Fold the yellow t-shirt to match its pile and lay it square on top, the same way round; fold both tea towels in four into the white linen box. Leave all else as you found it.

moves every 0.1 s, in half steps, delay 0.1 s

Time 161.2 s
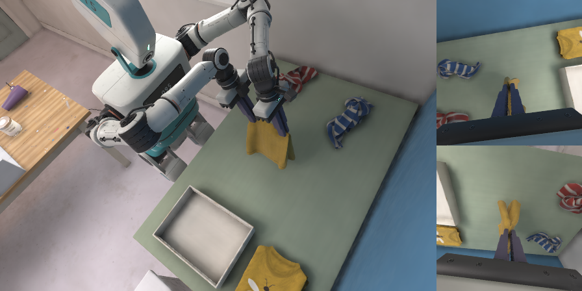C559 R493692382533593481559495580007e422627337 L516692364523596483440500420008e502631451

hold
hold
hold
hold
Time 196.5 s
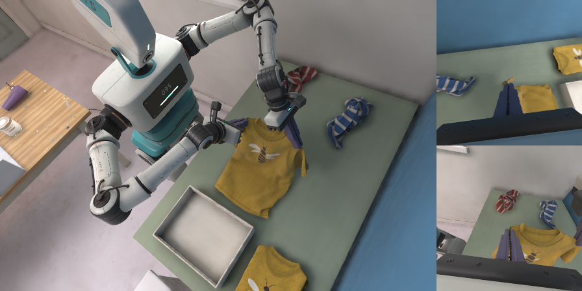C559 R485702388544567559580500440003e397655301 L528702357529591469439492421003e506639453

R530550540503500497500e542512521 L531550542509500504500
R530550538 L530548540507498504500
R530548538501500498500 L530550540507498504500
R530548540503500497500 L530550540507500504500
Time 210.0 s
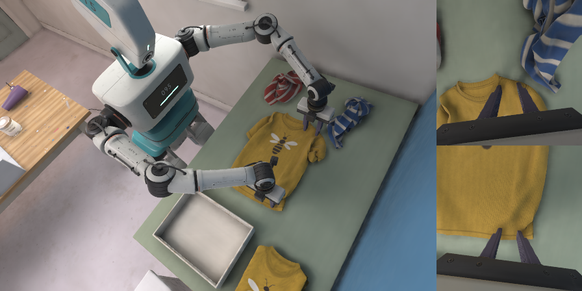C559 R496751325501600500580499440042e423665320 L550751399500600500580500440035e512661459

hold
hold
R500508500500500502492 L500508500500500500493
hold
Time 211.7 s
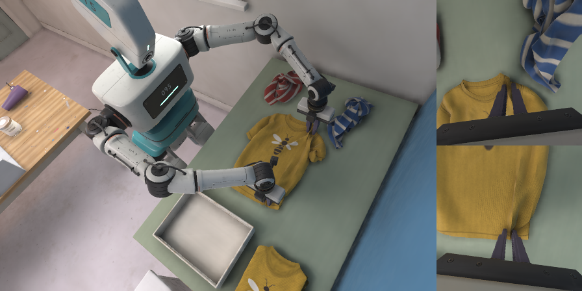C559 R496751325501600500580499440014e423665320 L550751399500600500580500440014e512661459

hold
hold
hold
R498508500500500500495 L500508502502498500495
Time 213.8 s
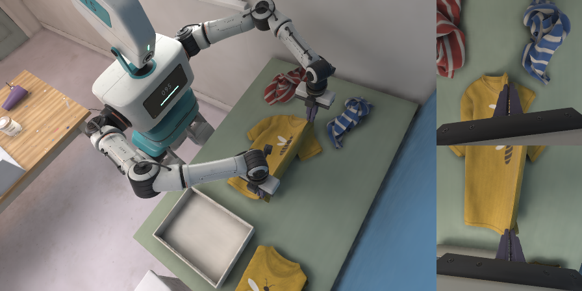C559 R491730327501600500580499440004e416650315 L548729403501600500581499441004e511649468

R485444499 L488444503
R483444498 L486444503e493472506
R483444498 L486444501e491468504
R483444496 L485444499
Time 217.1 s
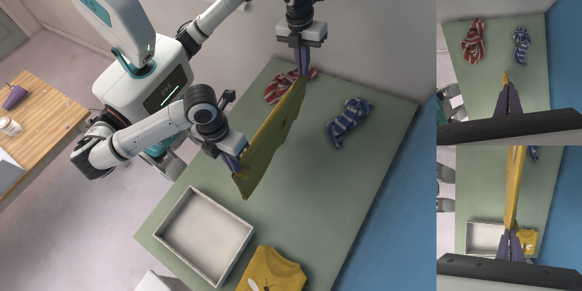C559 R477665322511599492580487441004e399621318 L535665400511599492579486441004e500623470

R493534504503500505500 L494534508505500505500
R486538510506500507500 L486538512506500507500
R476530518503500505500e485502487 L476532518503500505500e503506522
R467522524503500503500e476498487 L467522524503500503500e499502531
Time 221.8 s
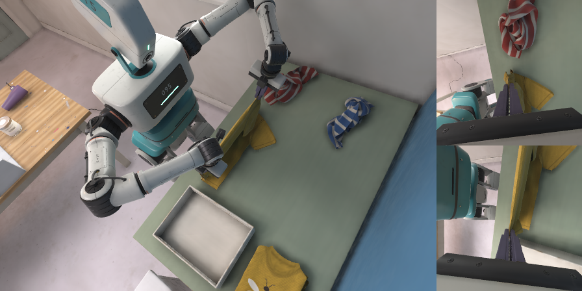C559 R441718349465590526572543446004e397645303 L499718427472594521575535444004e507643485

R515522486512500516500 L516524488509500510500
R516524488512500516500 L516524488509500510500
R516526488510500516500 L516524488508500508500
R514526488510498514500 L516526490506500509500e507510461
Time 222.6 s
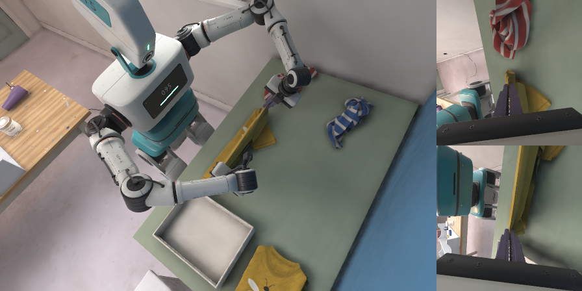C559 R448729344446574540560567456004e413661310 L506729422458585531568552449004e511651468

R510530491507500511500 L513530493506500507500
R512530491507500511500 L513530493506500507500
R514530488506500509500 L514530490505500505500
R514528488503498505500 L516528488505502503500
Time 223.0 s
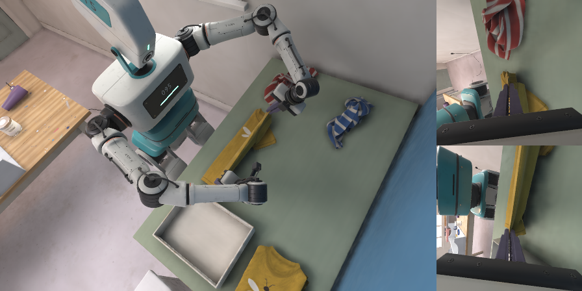C559 R451736342441567545554574460004e420670316 L509736420453581534565558452004e512657460

R515526486498498500500 L518526488502502501500
R519526485495500495500 L520526487
R521526483494500493500 L521526485
R522526482494500491500 L522524482500500500500
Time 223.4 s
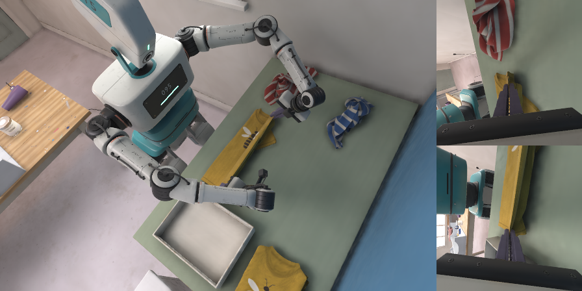C559 R455742339441568544555573460004e424674322 L513742417452580536564560452004e511662453

R524522482491500490500 L524522482
R526518479489500488500 L526518481499500496500e492516467
R527516477488500486500 L528516479497500495500e491508469
R528514479488500484500 L528514479497500495500
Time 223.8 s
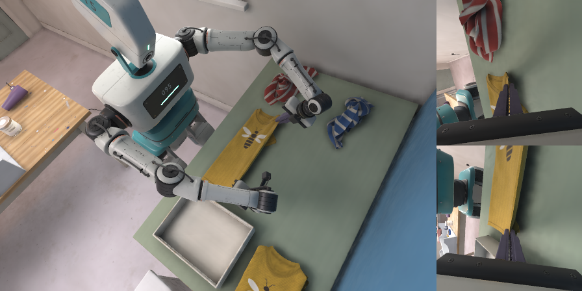C559 R460746335447575539560566455004e425675324 L518746413453581535565559452004e509666445

R524510482490500486500 L522512482497500495500
R517506486494500491500 L518506488
R508502492497500495500 L511502493
R503502497 L502502500500500498500
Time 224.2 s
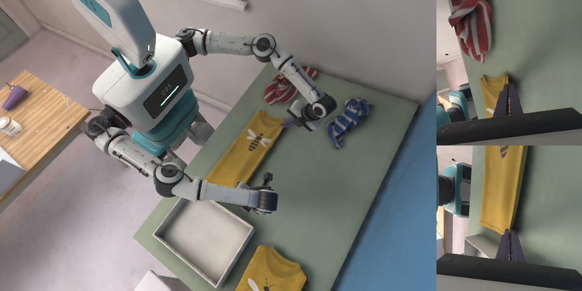C559 R465748332454581535566558452004e425673323 L523748409455583534567556451004e508669441

hold
hold
hold
L500500500
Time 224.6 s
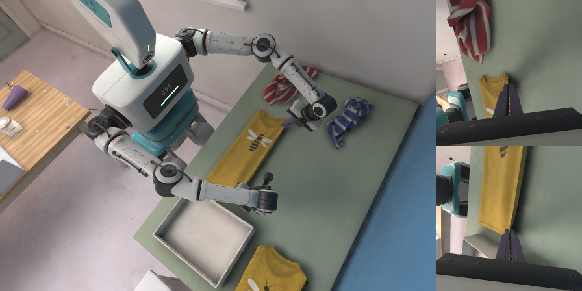C559 R465748331454582535566557451004e425673323 L523748409456583533567555451004e508668442

hold
R500500500498500500510 L500500500500500500510
R500500500498500499506 L500500500500500500506
R500498500497500497514 L502498500500500498514
R500498498497500495500
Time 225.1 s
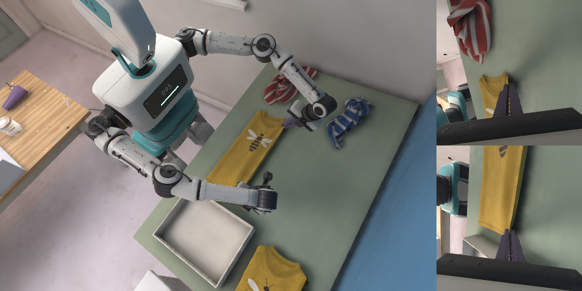C559 R465748331455583533566556450009e424672321 L523748409456584533567555451014e508668442

R503498497496500493512 L503498497497500497507
R511496493494500491500e493478489 L509496494494500493500
R516492490492500492509 L516492488491500490515
R521490485491500490500 L521490485491500490500
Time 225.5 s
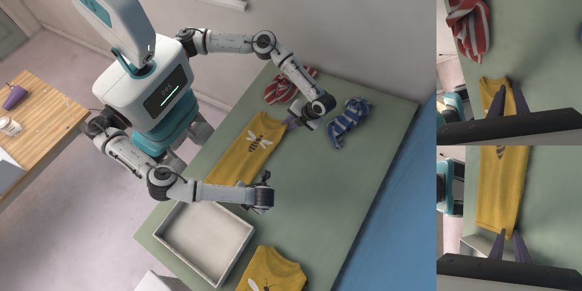C559 R467747330460587529570549448024e422668319 L525747408460587530570550449024e509665445

R522486482490500486503 L522484482490500486503
R522474482488500482500 L522474482487500480500
R523456484485500479503 L521458485483500479503e508446541
R523442484484500477500 L521442485483500479500
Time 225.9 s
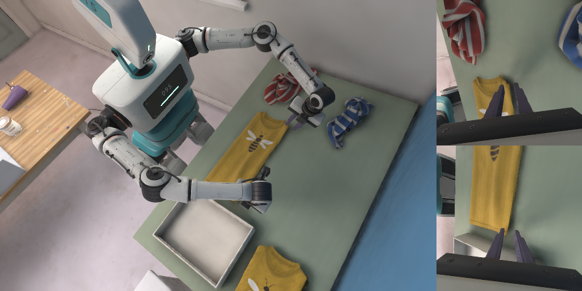C559 R472741326472594521575535444030e418660315 L530741404472594521576535444030e510657451

R516450488488500482500 L518450488488500484500
R507476494 L507478494494500493500
L501498498
R500502500
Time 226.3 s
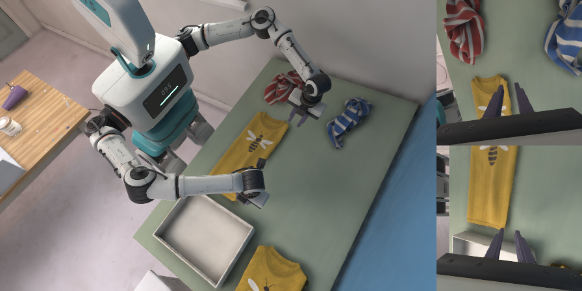C559 R474735324480597515578525442030e415653313 L532735402480597516578526443030e510652455

hold
hold
R492496510497494497500 L495498495498506500500
R485492522494486493503 L489496488496514499503
R477488534493478489500 L483492479493522498500
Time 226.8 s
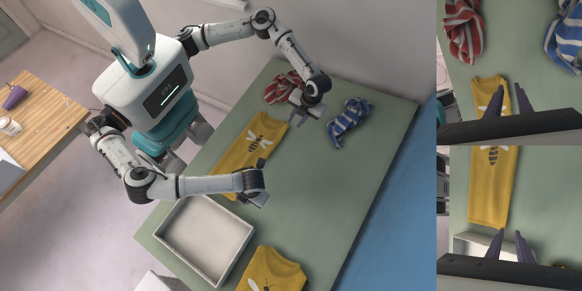C559 R473734326481597513580523445030e412651311 L531735401480597515576525440030e510652455

R472486544493472487500 L477492475494528499500
R471486548491470488500 L475494473494530499500
R472490548490470486500 L475496475491530498500
R474492547490470486500 L474496476491530498500
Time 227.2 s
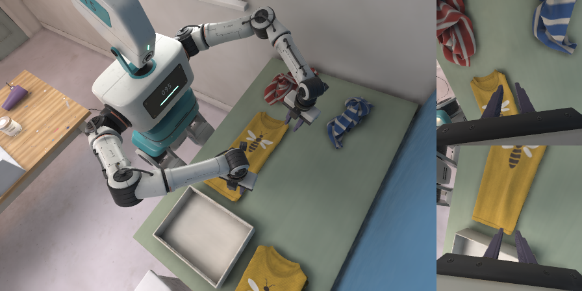C559 R467731336489599503592512462033e406644308 L527733396484598514561521424033e510650454

R477492549493470487503e486472503 L472496476492528500503e499490494
R482494545493470487500 L472498476492528500500e496488493
R484496543491470488500 L474498477491530498500
R488498542491470488500 L474498477493530498500
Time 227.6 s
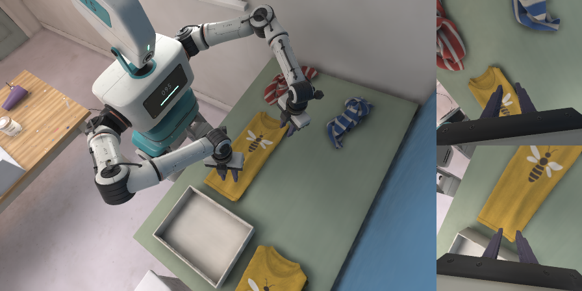C559 R462730346500600494599499484036e403638309 L520732390488599511543515411036e509648454

R491498541490470486503 L474498477492528500503
R497500540490470486500 L472500478492530500500
R503500536491470488500 L473502480492530500500
R508502535490470492500 L471502480494530499500
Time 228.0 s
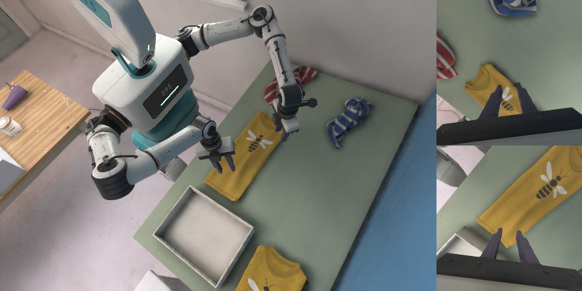C559 R461730355513598488599488508039e405635312 L515732386491599508521509403039e509649453

R510504535488472495503 L469502481496530499503
R515506537486472495500 L466506479496530499500e496496484
R519510543485472497500 L462510478496530499500
R521516544485474497500 L460514479495530497500
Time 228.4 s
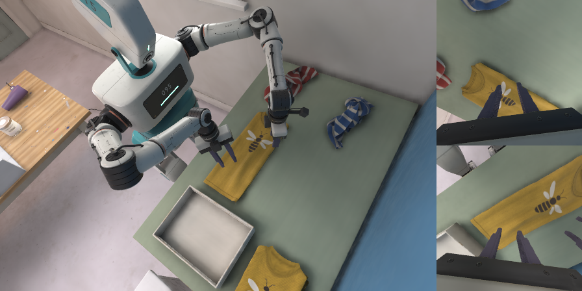C559 R464731363521596482594486531042e414634320 L507733381494600506498505400042e508648450

R525520545485474497503 L460518481495530497503
R525520545485472497500e547502559 L458520481496530499500
R525522545485472497500 L459522483498532499500
R525524543485472497500 L459522485498532499500
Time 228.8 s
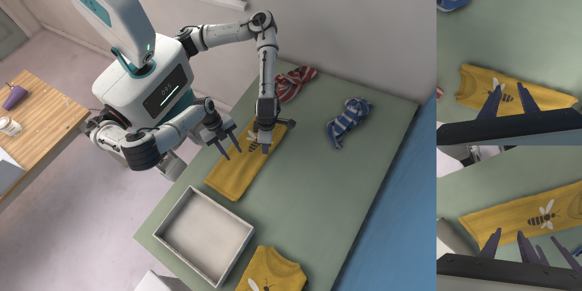C559 R469735373527593476585489552045e424635333 L498737377497600504474503403045e508650445

R522526540485472497503 L464522486496530499503e496506484
R520524532485474496500 L469524491496530499500e497506488
R517524527485474497500 L474524494495530497500e498508490
R511524520487472497500 L480522495495530497500e498506492
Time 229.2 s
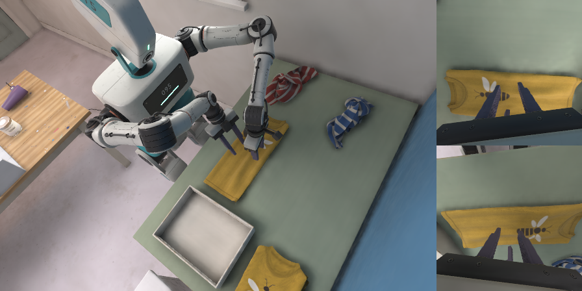C559 R474741381534589471572495569048e431638344 L491742374499600502452501412048e507652442

R507522511487476497500e514518517 L487520497498526499500e501510496
R503522503491486498500e511528502 L492520502498516500500e504510499
R502522501498496500503e508530492 L495522503e502510500
R501522498e505530488 L497522503
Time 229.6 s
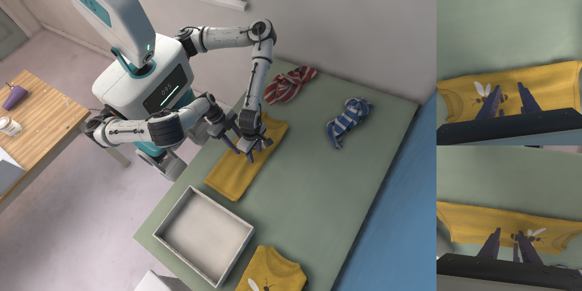C559 R475746384540586469561500579048e434643346 L488747374500600500438500421048e507654442

R501520498e503528489 L498522500
R503516497e503528489 L498518500
R503512497e502520489 L499512502
R502508500500500500497e501512494 L500510502
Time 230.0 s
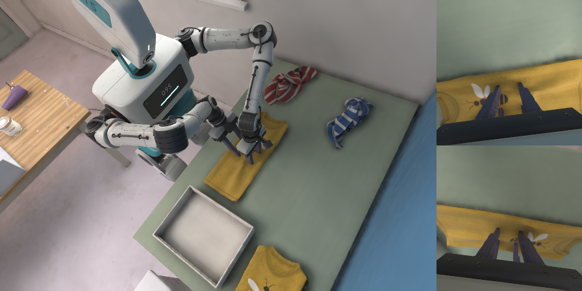C559 R476750383539587469561500579051e435649343 L487751374500600499438500421048e507656441

R500506500500500500500
hold
R500506498500500500496
hold
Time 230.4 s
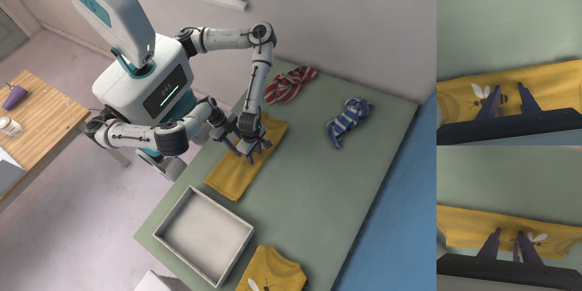C559 R476750383540586469561500579047e435650343 L487751374500600500438500421048e507656441

R500506498500500502503
hold
hold
hold
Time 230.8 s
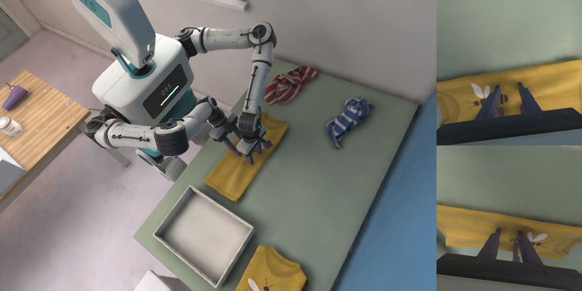C559 R476750383540586469561500579047e435650343 L487751374500600500438500421048e507656441

hold
R500506498500500500493 L500508502500500500495
hold
hold
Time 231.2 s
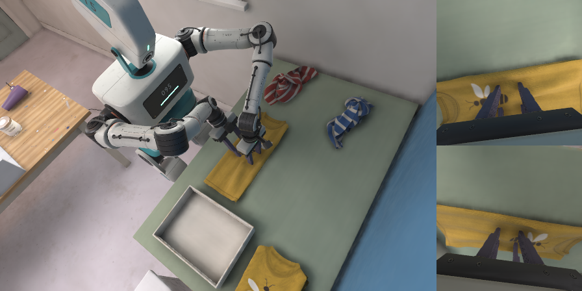C559 R476750383540586469561500579050e435649343 L487751374501600500438500421048e507656441

R500506498500500502504
hold
hold
R500506500500502502493 L500508500500500502494
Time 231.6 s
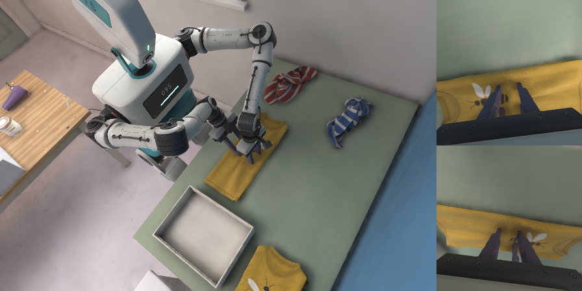C559 R476750383540586469561500579044e434649343 L487751374501600500438500421044e507656441

hold
hold
R500506498502500500504
hold
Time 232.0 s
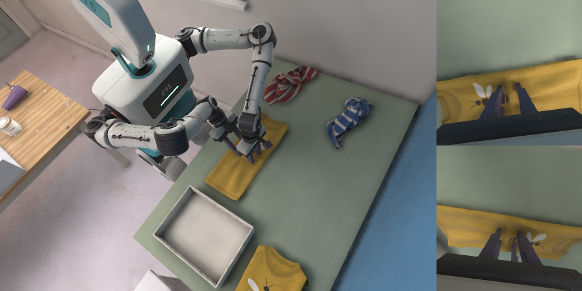C559 R476750383540586469561500579041e434650343 L487751374500600500438500421038e507656441

hold
hold
R498506499500500502493 L500508500498498500493
hold
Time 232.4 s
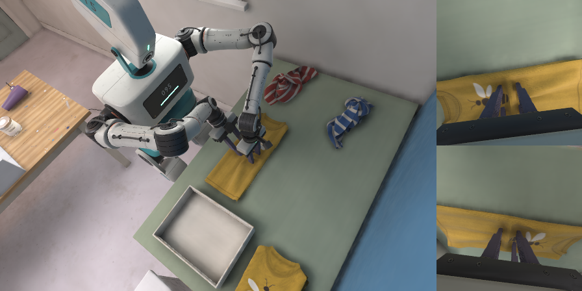C559 R476750383540586470561499579038e434650343 L487751374500600500439500421038e507656441

hold
L500508500500500500504
hold
R500506500
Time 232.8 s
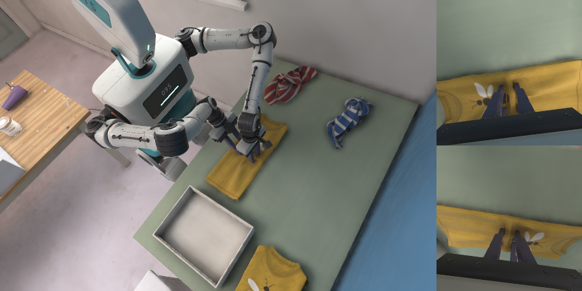C559 R476750383540586469561499579031e434649343 L487751374501600500439500421031e507656441

R500506500500500502493 L500508502500500502493
hold
hold
hold
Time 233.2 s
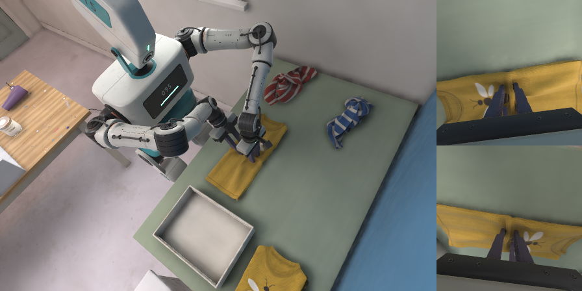C559 R476750383540586469561500579025e434650343 L487751374500600500438500421025e507656441

R498506499500500500500
hold
R500506500500500502494 L500508500500500500494
hold
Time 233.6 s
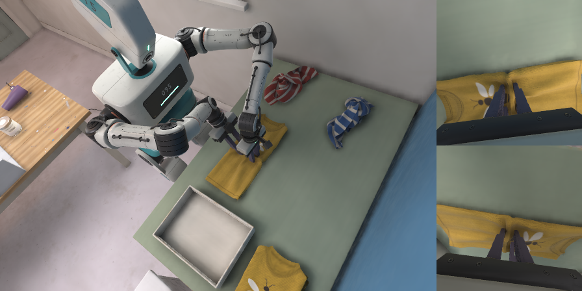C559 R476750383540586469561500579025e434649343 L487751374501600500438500421019e507656441

hold
hold
hold
hold
R498506499500500500493 L500508502499500502493
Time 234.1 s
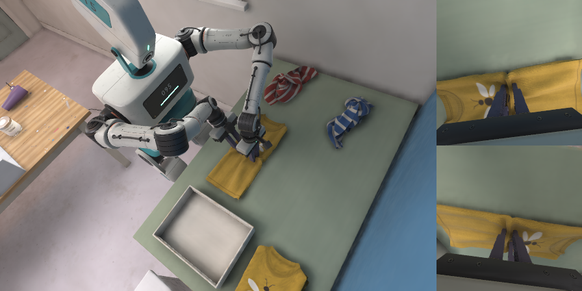C559 R476750383540586469561500579019e434650343 L487751374501600500438501421019e507656441

hold
hold
L500508500500498500504
hold
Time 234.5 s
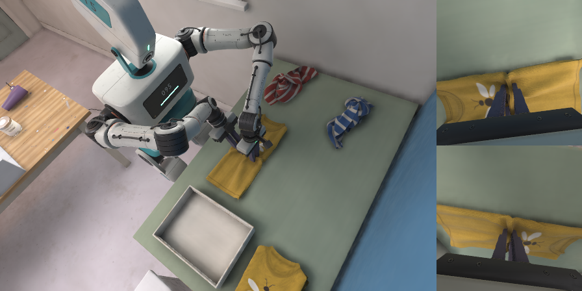C559 R476750383541586469561500579013e434649343 L487751374500600499439500421013e507656441

hold
R498506500500500502495 L499508502500500500495
hold
L500508502500500502495
R498506499500502502504
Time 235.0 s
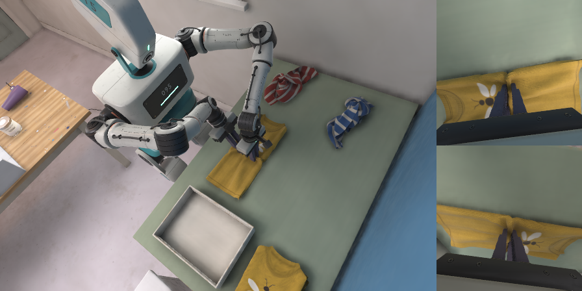C559 R476750383540586469561500579007e435649343 L487751374500600499439500421009e507656441

hold
L500508502502500500500
R500506500500500502490
hold
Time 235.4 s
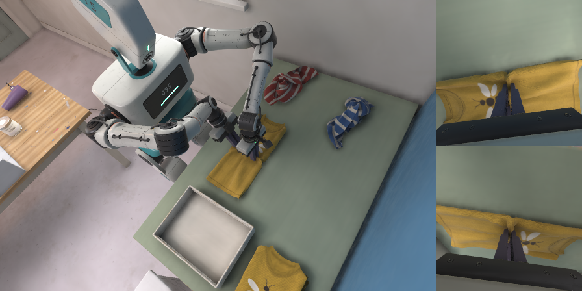C559 R476750383540586469561500579008e435650343 L487751374500600500439500421009e507656441

hold
hold
R498506499
hold
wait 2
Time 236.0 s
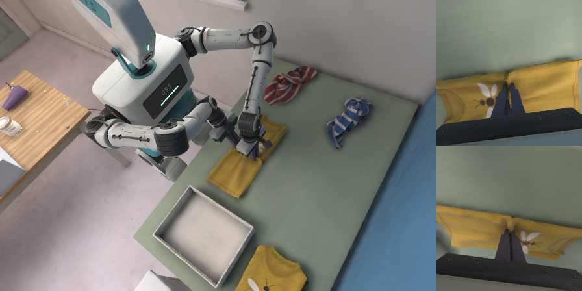C559 R476750383540586469561500579005e435650343 L487751374500600500439500421009e507656441

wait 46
R498500499 L500502502
R498492499 L500494502
R500482500500500500500 L500482502
R500472500 L500472500500498500495
R500470500500498500500 L500470500
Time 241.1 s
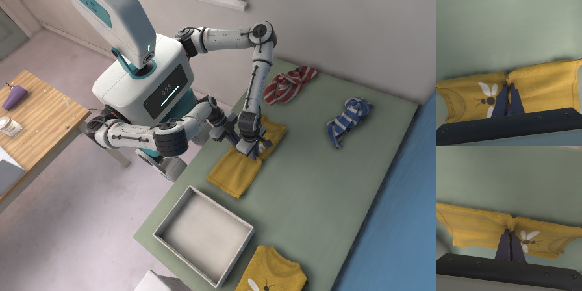C559 R476747383540586469561500579005e434647342 L487748374500600500439500421008e507654442

R500470500 L500470500
R500470500 L500470500
R500470500 L500470500e497476503
R500470500 L500470500500498500500e497478505
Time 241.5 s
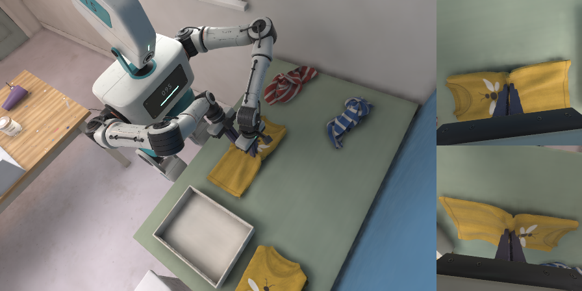C559 R476740383540587470560500580005e432643341 L487741374500600500439500421005e507650443

R500470500 L500470500
R500472500500498500500 L502472501
R500472498 L502472501
R500476500 L500476500
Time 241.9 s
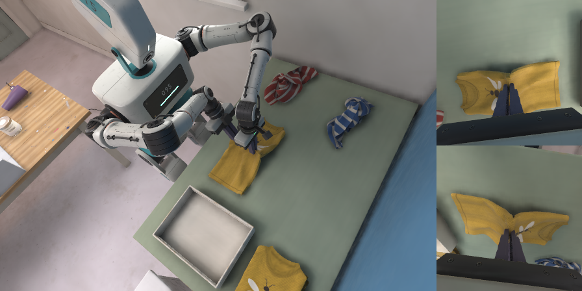C559 R476733383540587470560500580005e429639339 L488735374500600500440500420005e507647445

R500484500 L500484500
R500492500 L500492500
L500498500500498500500
hold
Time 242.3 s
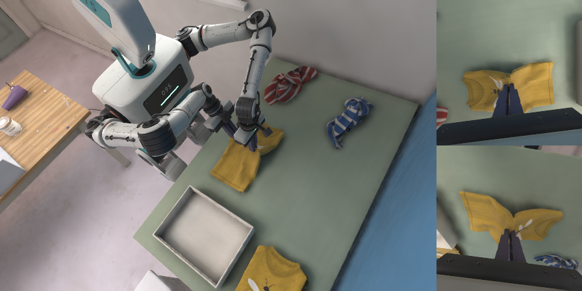C559 R476730383540587470560500580005e429638339 L487731374500600500440500420005e506646445

hold
hold
R500510500 L500510500
R500520500 L500520500
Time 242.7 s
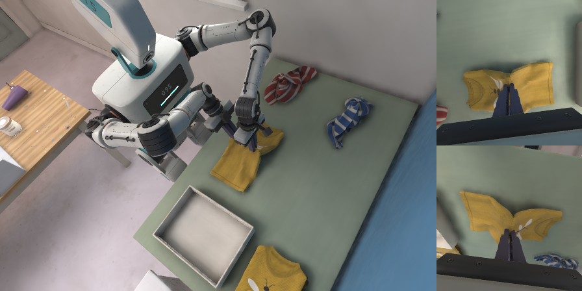C559 R476731383540587470560500580005e429638339 L487732374500600500441500420005e507647445

R500518500 L500518500
R500512500500500500510 L500512500500500500510
R500506500
hold
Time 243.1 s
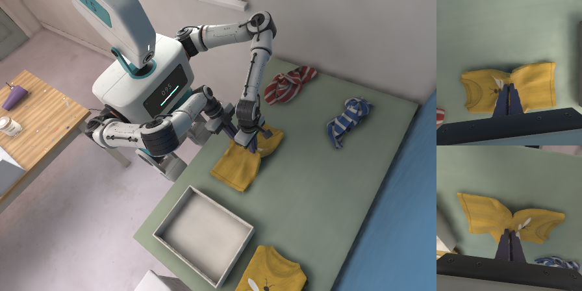C559 R476734383540586470560500580005e430640340 L487735374500600500440500420005e507648444

hold
hold
hold
R500500500500500500515 L500502500500500500515
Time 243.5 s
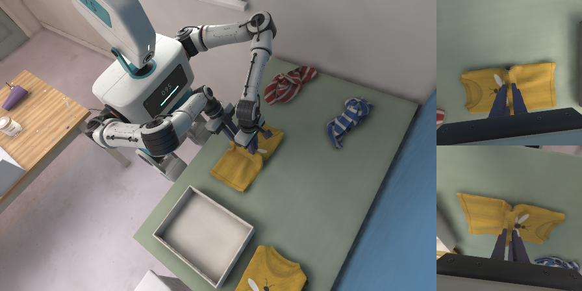C559 R476734383540587470560500580015e430640340 L487735374500600500441500420015e507648444

hold
R500502500500500500515 L500500500500500500515
hold
R500500500500500500512 L500500500500500500512
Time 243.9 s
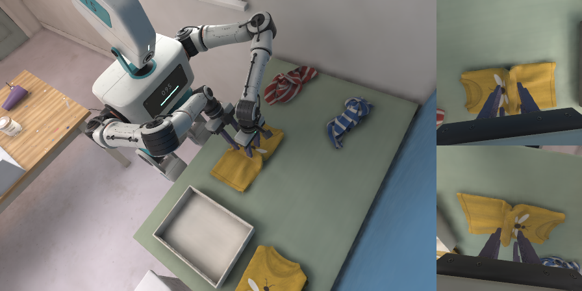C559 R476734383540587470560500580045e430640340 L487735374500600500441500420045e507648444

R500504500 L500506500
R502510500500500500511 L500512500500500500512
R503520497 L500520500e499502494
R503526497500500500512 L500526500500500500511
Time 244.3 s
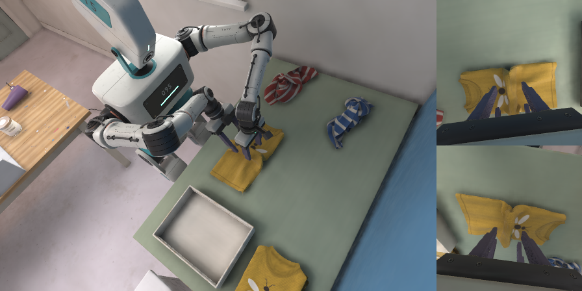C559 R476736383540587470560500580068e431641340 L487738374500600500441500420069e507649444

R503532497 L500532500
R505534497 L500534500
R503522497 L500520500
L500506500
